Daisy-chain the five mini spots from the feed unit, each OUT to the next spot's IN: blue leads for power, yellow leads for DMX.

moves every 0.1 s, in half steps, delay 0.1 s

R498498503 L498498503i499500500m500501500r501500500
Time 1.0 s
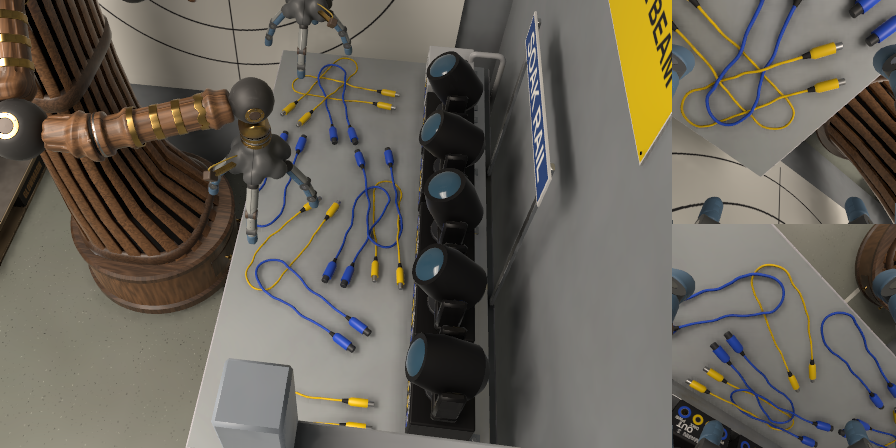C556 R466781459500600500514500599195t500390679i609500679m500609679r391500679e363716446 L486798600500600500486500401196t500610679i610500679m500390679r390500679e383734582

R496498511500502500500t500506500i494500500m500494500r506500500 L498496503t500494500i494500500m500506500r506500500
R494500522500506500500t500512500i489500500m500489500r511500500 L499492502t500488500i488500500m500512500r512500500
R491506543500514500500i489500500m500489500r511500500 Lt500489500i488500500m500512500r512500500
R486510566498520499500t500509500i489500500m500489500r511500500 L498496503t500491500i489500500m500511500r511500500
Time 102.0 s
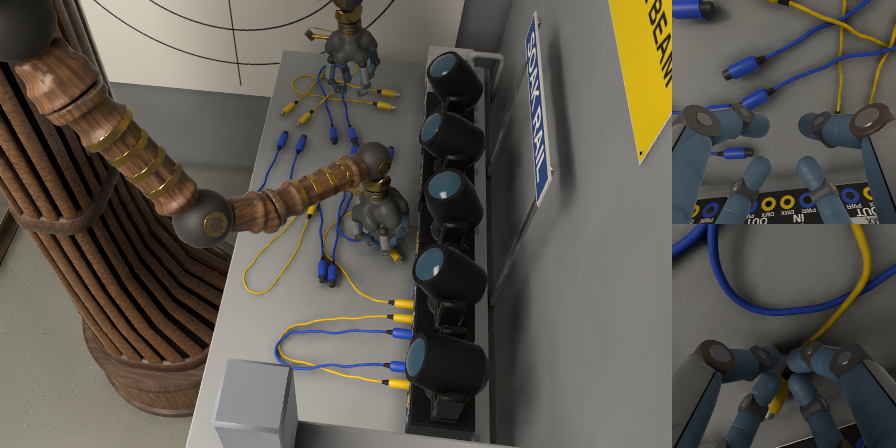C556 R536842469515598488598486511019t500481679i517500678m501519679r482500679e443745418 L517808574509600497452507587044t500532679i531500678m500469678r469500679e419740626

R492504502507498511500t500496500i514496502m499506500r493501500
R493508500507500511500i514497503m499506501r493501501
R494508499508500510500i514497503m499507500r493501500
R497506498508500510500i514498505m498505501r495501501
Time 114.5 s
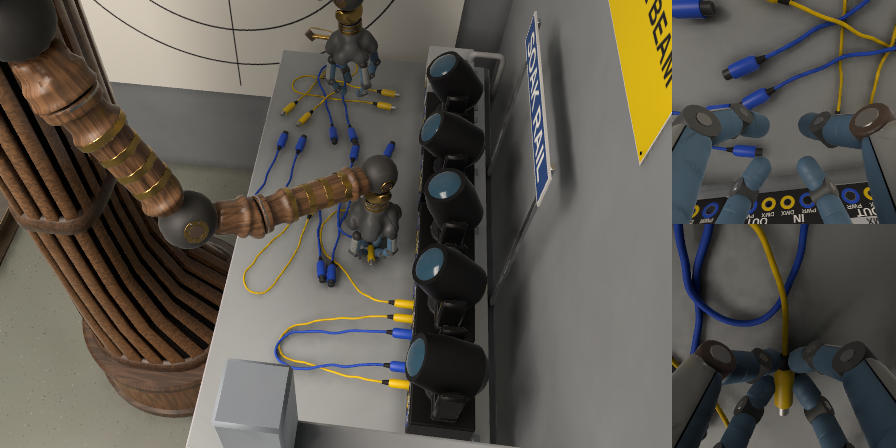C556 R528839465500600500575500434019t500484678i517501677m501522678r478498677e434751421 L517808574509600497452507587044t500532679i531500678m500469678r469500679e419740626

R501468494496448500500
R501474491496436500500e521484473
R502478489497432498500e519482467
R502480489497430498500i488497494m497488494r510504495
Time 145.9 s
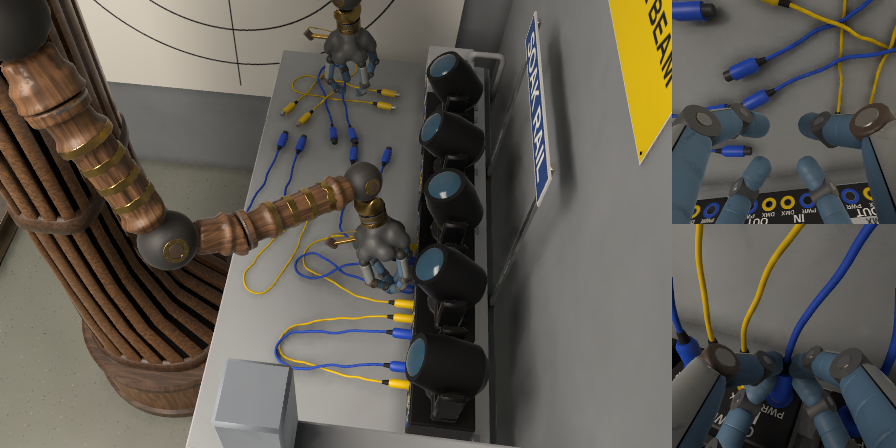C556 R539829432529589464573504568010t500487677i513505677m508517674r488489671e429750409 L516808574509600497452507587044t500532679i531500678m500469678r469500679e420740626

R519492483
R522494483
R525494482
R529494482
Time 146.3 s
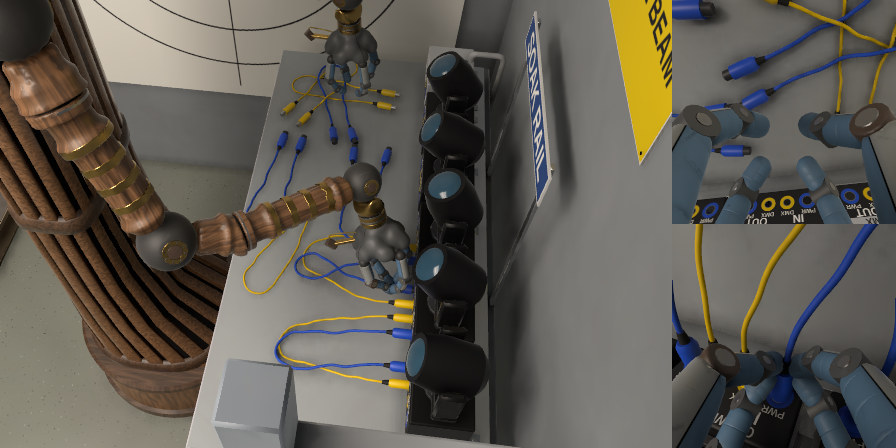C556 R539829432529589464573503568010t500487677i513505677m507517674r488489671e428751409 L517808574509600497452507587044t500532679i531500678m500469678r469500679e420740626

R532494482
R532492482
hold
hold
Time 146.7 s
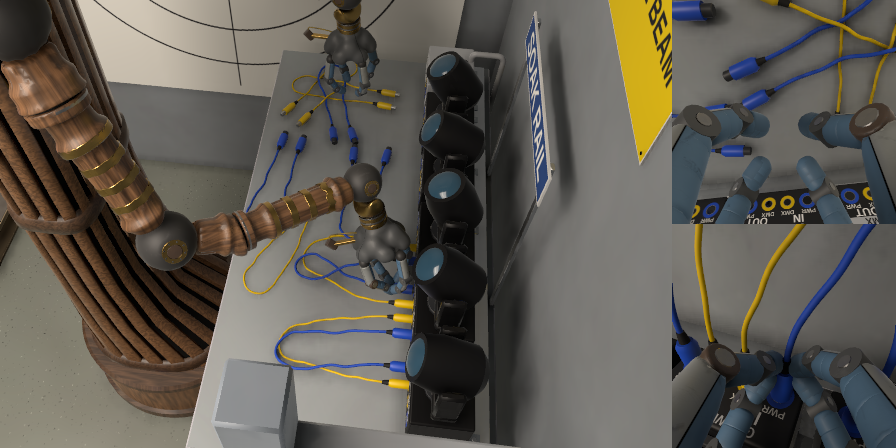C556 R539829432529589464573503568010t500487677i513505677m508517674r488489671e428751409 L516808574509600497452507587044t500532679i531500678m500469678r469500679e420740626

R523496488
Ri458496465m493467474r527508479
R514498492t500522484i469496476m493475483r519508487
R506498494t500503495i492496493m493492497r503507500
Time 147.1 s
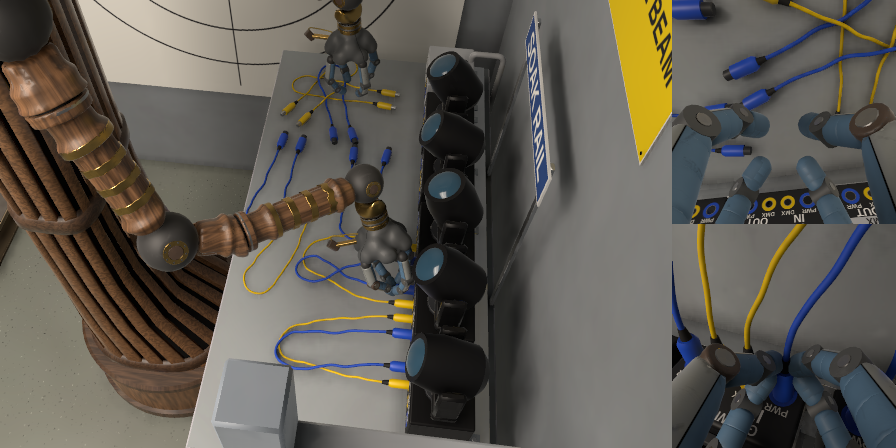C556 R540828431530589464573503568010t500487678i514504677m509517674r488490671e428750409 L517808574509600497452507587044t500532679i531500678m500469678r469500679e420740626

R499498497t500490501i509496501m493506504r489507507
R496498500t500488502i512496503m493509506r487507508
Rt500489502i513496503m493509505r489508506
R492498498i509498502m495507503r491506504
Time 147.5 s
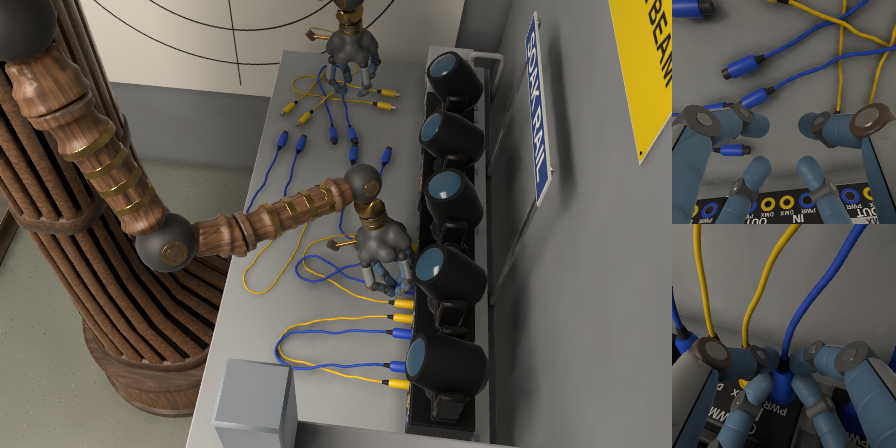C556 R541828431532588464573502568022t500479678i519501677m504520676r480493676e426752409 L517808574508600497452507587044t500532679i531500678m500469678r469500679e419740626

R490492501t500493500i508500500m496511501r488507502
R488484504t500494500i506501500m497512501r491504501
R480470507504500500500m499508500r495501500
R469458505512500500500t500504500i497500500m501495500r506499499
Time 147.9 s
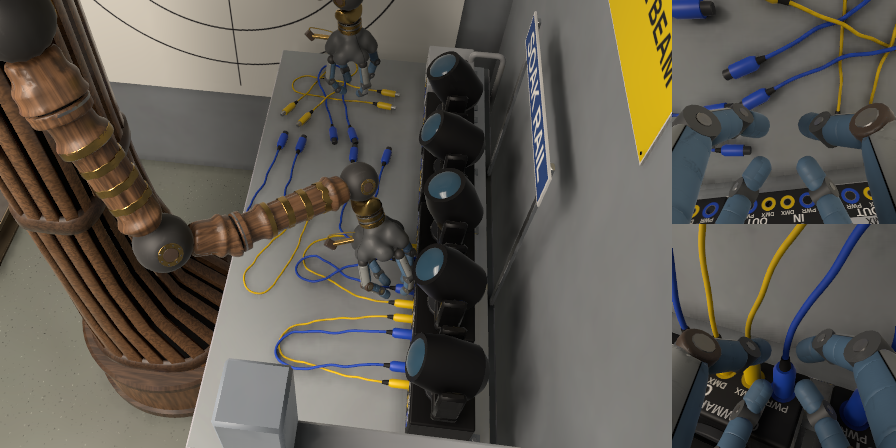C556 R539827432532587464573501568043t500469679i530500679m499532679r468501680e424752409 L517808574509600497452507587044t500532679i531500678m500469678r469500679e419740626

R459452506519498500500i495500500m501493499r507499499e451516492
R450452510524494503500m501493499
R446464528523480509500i498500499
R442482554519466511500t500505498i494500497m501492497r507500497
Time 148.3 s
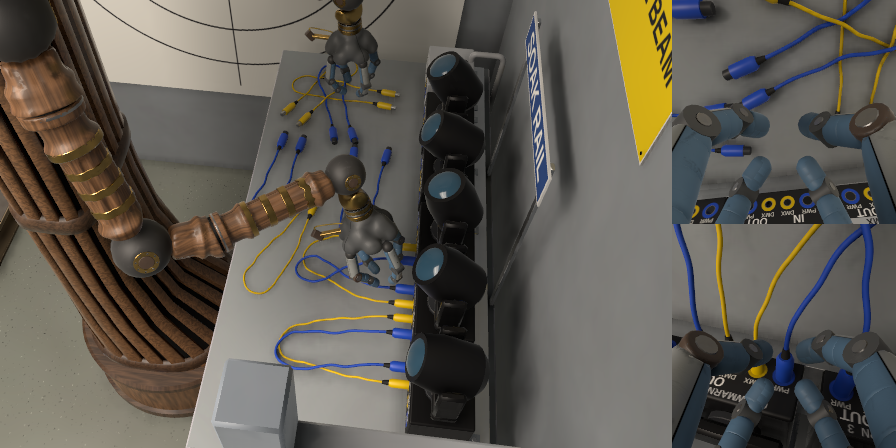C556 R531817434532592476572493569036t500473679i528500679m499529679r473500679e412756409 L517808574509600497452507587044t500532679i531500678m500469678r469500679e419740626

R442498575514454515500t500501499i499500499m501498499r501500499
R441504584510446518500t500504498i494500498m500494497r506500497
R441506588508444518500t500506497i490500496m500491496r509500496
R440506590507442520500t500508496i488500494m500489494r512500494
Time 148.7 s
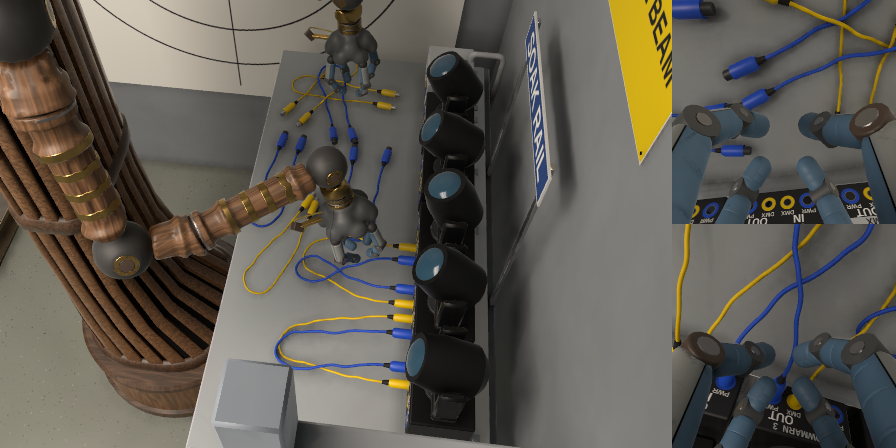C556 R518815450527596497546490588029t500475678i524500677m500524677r477500677e405758408 L517808574509600497452507587044t500532679i531500678m500469678r469500679e419740626

R440506590505442519500i491500496m500491496r509500496
R438504589502442515500t500494503i507500504m500507504r493500504
R440502590503440511500t500496502i505500503m500505503r495500503
R441504588501442505500t500493504i511500506m500510506r489500506
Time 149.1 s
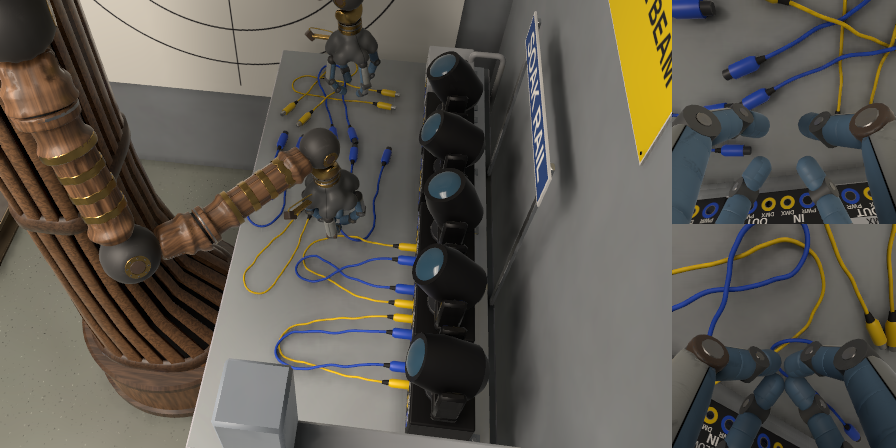C556 R505817471513599508506491599014t500482675i515500673m500515673r486500673e411756405 L517808574509600497452507587044t500532679i531500678m500469678r469500679e419740626

R443508585501446503500i506500503
R449510574501452503500
R461508554501464503500
R474504531502478501500m500501500
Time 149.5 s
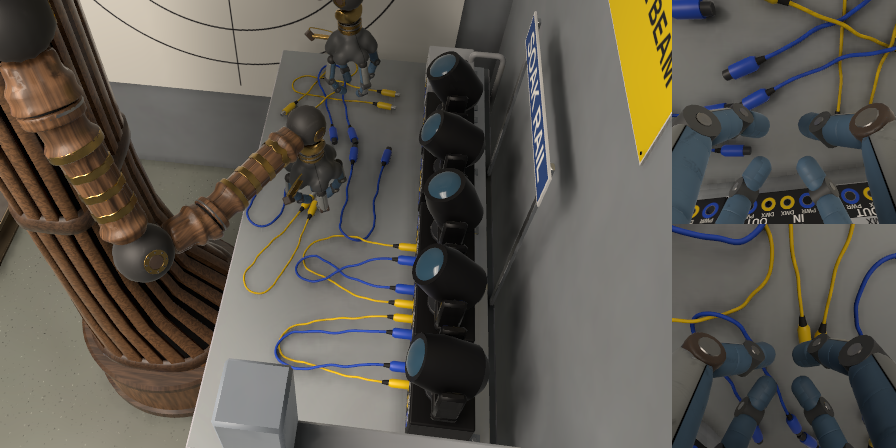C556 R493818489506599511466491594030t500475678i524500678m500524679r476500679e417754405 L517808574509600497452507587044t500532679i531500678m500469678r469500679e419740626

R487502513502490501500
hold
hold
hold
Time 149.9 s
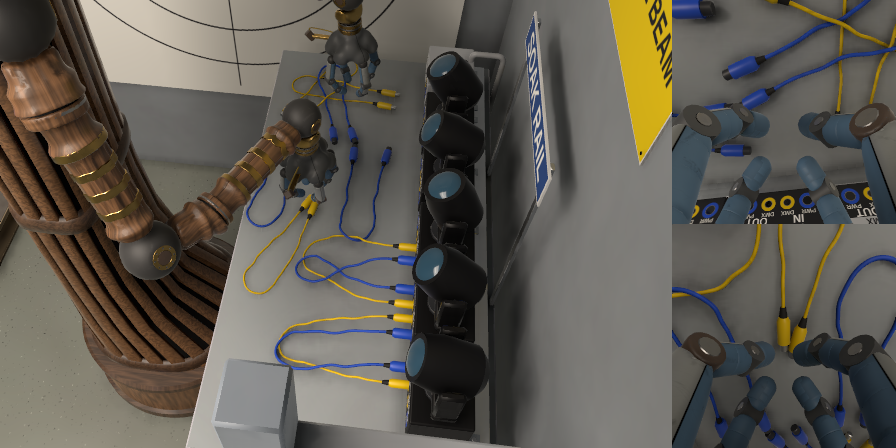C556 R490819494504599512456491589031t500475679i525500679m500525679r475500679e419753406 L517808574509600497452507587044t500532679i531500678m500469678r469500679e419740626

R498514496t500502500i498500500m500497500r503500500
R496534495501498498500t500504500i496500500m500495500r505500500
R497554493t500504500i495500500
R496566491500498500500t500504500i495500500m500495500r505500500
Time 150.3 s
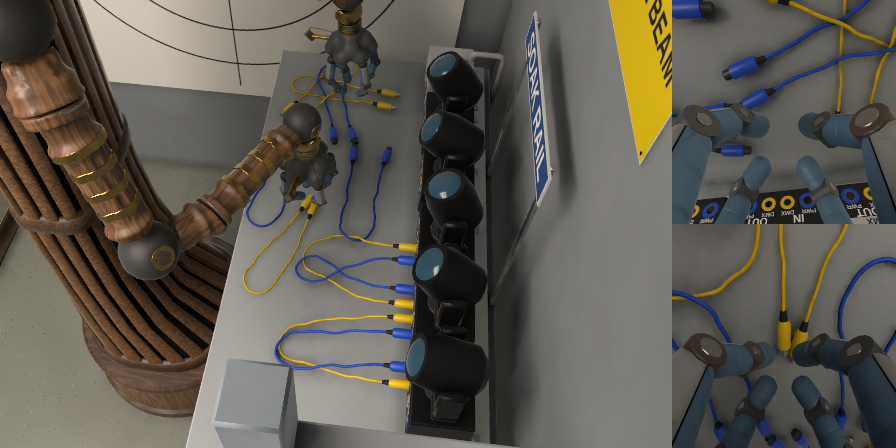C556 R490823494505599513456491589027t500476679i524500679m500523679r477500679e419753405 L517808574509600497452507587044t500532679i531500678m500469678r469500679e419740626

R497564493t500501500i498500499m500497499r503500499
R498554496t500504498i494500497m500493497r507500497
R498542499t500501500i499500500m500499500r501500500
R497530501t500504499i495500498m500495498r505500498
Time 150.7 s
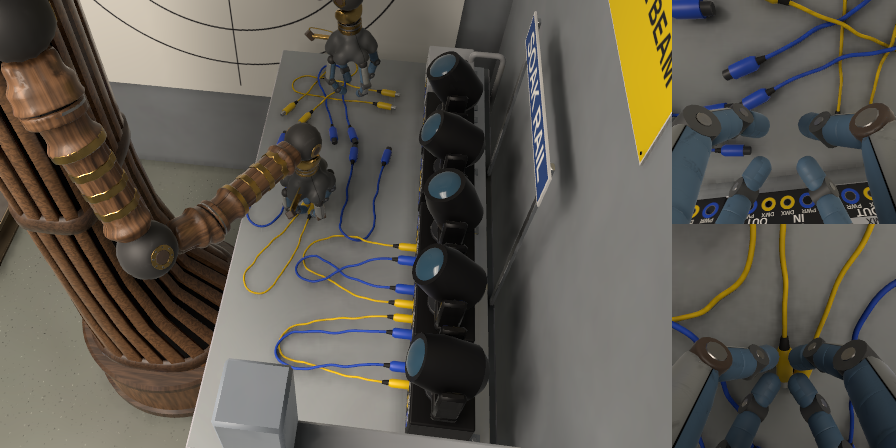C556 R490837493504599512455491589019t500480678i519500678m500518678r482500678e418754407 L517808574509600497452507587044t500532679i531500678m500469678r469500679e419740626

R497518501t500506497i491500495m500491495r509500495
R498516499t500507496i489500494m499490494r510501494
R501516494t500506497i491500496m498489495r511502495
R505514487499504502500t500501500i497500499m498494498r507503498
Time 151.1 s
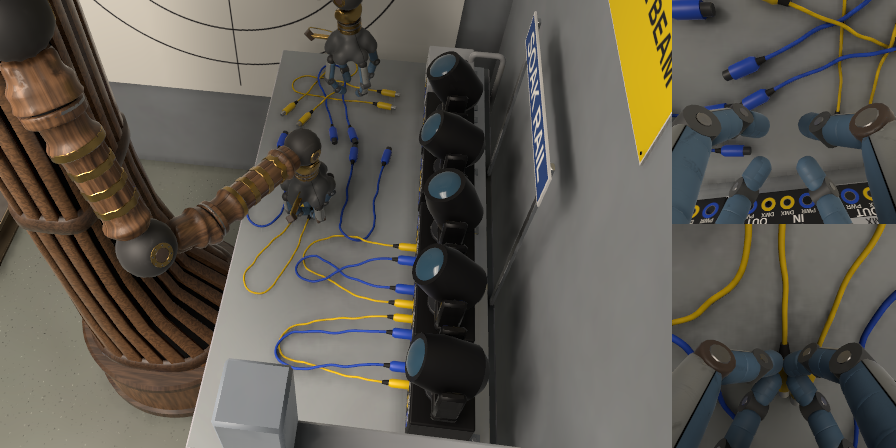C556 R490840494505599513455490589009t500486676i512500675m502515676r486497676e418754408 L517808574509600497452507587044t500532679i531500678m500469678r469500679e419740626

R513514482497508501500t500496502i503500502m498500501r501503501
R518516478497508501500m498500501
R514516480497506501500t500496503i507501504m497505504r494503503
R510514483496506500500t500494502i510501504m499511506r491503502
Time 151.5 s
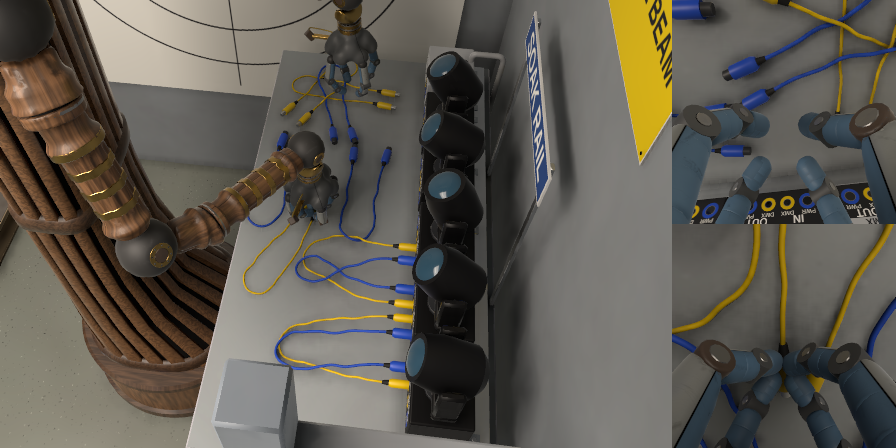C556 R492840492505599514458489590009t500484677i513500675m500513674r485498678e418754408 L517808574509600497452507587044t500532679i531500678m500469678r469500679e419740626

R503514488495504501500m501515507r491503501
R496514491491502504500i505500501m503518509r495501500
R495516492489500503500t500496500i504500500m504523510r496500500
R495518492489500503500m505524510r498499500
